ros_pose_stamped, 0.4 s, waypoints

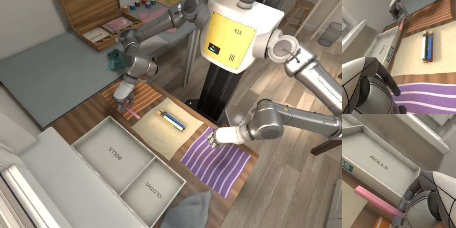R 615 -203 75, 1 0 -100, 100 -1 1, 1, tips 18 39 122, 19 64 123, 7 48 70, -11 46 62. L 497 240 113, 0 0 -100, -58 82 0, 9, tips 17 -32 123, 18 -69 124, 7 -47 80, -11 -44 71. Base. Camera 881 251 774, -46 -32 -83, -64 77 6
right_pose: {position: {x: 0.6151, y: -0.2031, z: 0.0749}, orientation: {x: 0.709, y: 0.705, z: 0.003, w: 0.004}}
right_gripper: {position: 0.0008}
right_thumb: {thumb_x: 0.0178, thumb_y: 0.0389, thumb_z: 0.1218}
right_index: {index_x: 0.0189, index_y: 0.0639, index_z: 0.1232}
right_middle: {middle_x: 0.0071, middle_y: 0.0479, middle_z: 0.0700}
right_ring: {ring_x: -0.0108, ring_y: 0.0458, ring_z: 0.0620}
left_pose: {position: {x: 0.4970, y: 0.2402, z: 0.1132}, orientation: {x: 0.302, y: -0.953, z: 0.000, w: 0.001}}
left_gripper: {position: 0.0095}
left_thumb: {thumb_x: 0.0166, thumb_y: -0.0322, thumb_z: 0.1225}
left_index: {index_x: 0.0181, index_y: -0.0691, index_z: 0.1241}
left_middle: {middle_x: 0.0070, middle_y: -0.0467, middle_z: 0.0799}
left_ring: {ring_x: -0.0108, ring_y: -0.0439, ring_z: 0.0708}
base: {forward: 0.0000, left: 0.0000, turn_left: 0.000}

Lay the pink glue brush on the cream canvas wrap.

right_pose: {position: {x: 0.5160, y: -0.0782, z: 0.0609}, orientation: {x: 0.712, y: 0.702, z: -0.002, w: 0.000}}
right_gripper: {position: 0.0000}
right_thumb: {thumb_x: 0.0168, thumb_y: 0.0428, thumb_z: 0.1208}
right_index: {index_x: 0.0195, index_y: 0.0599, index_z: 0.1216}
right_middle: {middle_x: 0.0071, middle_y: 0.0474, middle_z: 0.0704}
right_ring: {ring_x: -0.0108, ring_y: 0.0459, ring_z: 0.0620}
left_pose: {position: {x: 0.4971, y: 0.2407, z: 0.1130}, orientation: {x: 0.302, y: -0.953, z: 0.001, w: 0.001}}
left_gripper: {position: 0.0094}
left_thumb: {thumb_x: 0.0169, thumb_y: -0.0329, thumb_z: 0.1225}
left_index: {index_x: 0.0180, index_y: -0.0691, index_z: 0.1240}
left_middle: {middle_x: 0.0070, middle_y: -0.0467, middle_z: 0.0800}
left_ring: {ring_x: -0.0108, ring_y: -0.0438, ring_z: 0.0702}
base: {forward: 0.0000, left: 0.0003, turn_left: 0.000}
